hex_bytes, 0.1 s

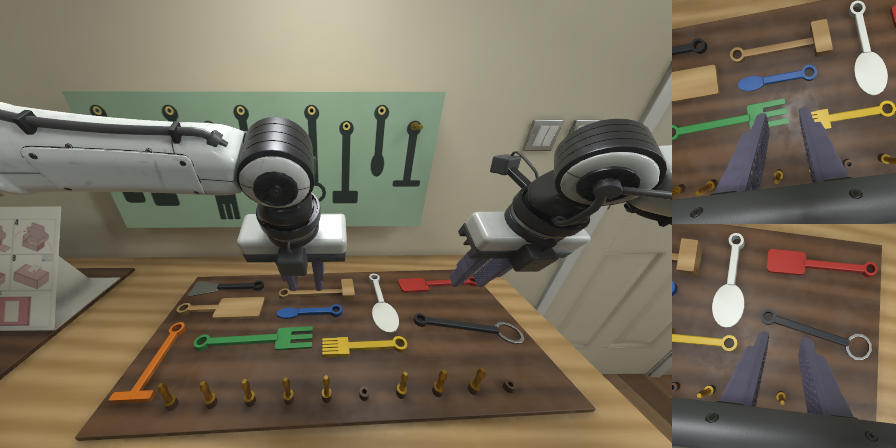R 245 277 322, 0 90 44, 100 0 1, 34. L -54 276 312, -1 90 43, 100 0 2, 34. Base. Head -1 27. Camera 491, 0 45 89, 100 0 0

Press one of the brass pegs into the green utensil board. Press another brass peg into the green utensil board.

72782387E800710802BB972983D87F81371A809BB9800800800800800
